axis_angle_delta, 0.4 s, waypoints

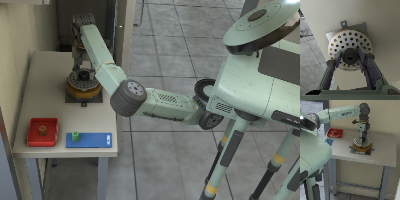R 743 -3 940, 0 0 -100, 98 21 0, 47. Camera 204 1013 1919, 17 -70 -69, -93 -34 12

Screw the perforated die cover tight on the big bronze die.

position: 0.0 0.0 0.0; rotation: 0.01 0.00 1.00 7.8; gripper: 2.5
